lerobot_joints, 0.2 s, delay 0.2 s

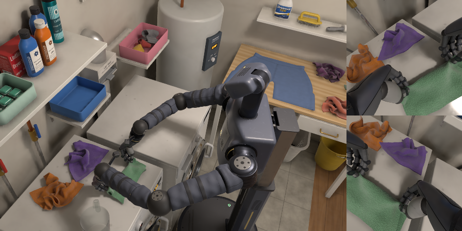R joints 53 21 -63 90 41 -85 81, 556 -31 892, -25 32 -92, 89 -29 -34, 3, tips 15 39 124, 21 57 125, 4 57 125, -13 53 122, -28 54 109. L joints 78 26 -94 61 95 -58 10, 624 122 894, -41 -5 -91, -82 45 34, 1, tips 16 -41 123, 21 -58 125, 4 -55 124, -13 -53 122, -28 -54 110. Torso joints 745. Base. Camera 334 937 2224, 1 -70 -71, -100 -8 6
{"right_j1.pos": 53.0, "right_j2.pos": 20.9, "right_j3.pos": -63.1, "right_j4.pos": 89.7, "right_j5.pos": 41.0, "right_j6.pos": -85.0, "right_j7.pos": 81.3, "right_grip.pos": 3, "right_thumb_x.pos": 14.9, "right_thumb_y.pos": 39.0, "right_thumb_z.pos": 123.8, "right_index_x.pos": 20.8, "right_index_y.pos": 56.7, "right_index_z.pos": 124.8, "right_middle_x.pos": 3.5, "right_middle_y.pos": 56.9, "right_middle_z.pos": 124.6, "right_ring_x.pos": -13.0, "right_ring_y.pos": 52.7, "right_ring_z.pos": 121.8, "right_little_x.pos": -27.8, "right_little_y.pos": 54.5, "right_little_z.pos": 109.2, "left_j1.pos": 77.7, "left_j2.pos": 26.2, "left_j3.pos": -94.0, "left_j4.pos": 61.3, "left_j5.pos": 94.6, "left_j6.pos": -57.9, "left_j7.pos": 10.2, "left_grip.pos": 1, "left_thumb_x.pos": 16.5, "left_thumb_y.pos": -40.9, "left_thumb_z.pos": 122.8, "left_index_x.pos": 20.7, "left_index_y.pos": -57.6, "left_index_z.pos": 124.6, "left_middle_x.pos": 4.2, "left_middle_y.pos": -55.3, "left_middle_z.pos": 124.4, "left_ring_x.pos": -12.8, "left_ring_y.pos": -53.0, "left_ring_z.pos": 122.0, "left_little_x.pos": -27.9, "left_little_y.pos": -54.4, "left_little_z.pos": 109.6, "t1.pos": 745.2, "forward.pos": 0.0, "left.pos": 0.0, "turn_left.pos": 0.0}

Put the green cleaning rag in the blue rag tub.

{"right_j1.pos": 53.9, "right_j2.pos": 19.0, "right_j3.pos": -61.5, "right_j4.pos": 79.6, "right_j5.pos": 45.8, "right_j6.pos": -82.1, "right_j7.pos": 74.5, "right_grip.pos": 0, "right_thumb_x.pos": 16.5, "right_thumb_y.pos": 47.7, "right_thumb_z.pos": 121.0, "right_index_x.pos": 20.5, "right_index_y.pos": 51.3, "right_index_z.pos": 123.0, "right_middle_x.pos": 3.7, "right_middle_y.pos": 54.9, "right_middle_z.pos": 123.8, "right_ring_x.pos": -13.0, "right_ring_y.pos": 51.7, "right_ring_z.pos": 121.8, "right_little_x.pos": -27.7, "right_little_y.pos": 54.4, "right_little_z.pos": 109.3, "left_j1.pos": 76.2, "left_j2.pos": 15.1, "left_j3.pos": -92.8, "left_j4.pos": 41.5, "left_j5.pos": 97.7, "left_j6.pos": -63.7, "left_j7.pos": 1.8, "left_grip.pos": 0, "left_thumb_x.pos": 16.4, "left_thumb_y.pos": -46.3, "left_thumb_z.pos": 120.5, "left_index_x.pos": 21.1, "left_index_y.pos": -53.4, "left_index_z.pos": 123.7, "left_middle_x.pos": 4.2, "left_middle_y.pos": -54.5, "left_middle_z.pos": 124.1, "left_ring_x.pos": -12.8, "left_ring_y.pos": -53.0, "left_ring_z.pos": 122.0, "left_little_x.pos": -27.8, "left_little_y.pos": -54.4, "left_little_z.pos": 109.6, "t1.pos": 745.2, "forward.pos": 0.0, "left.pos": 0.0, "turn_left.pos": 0.0}
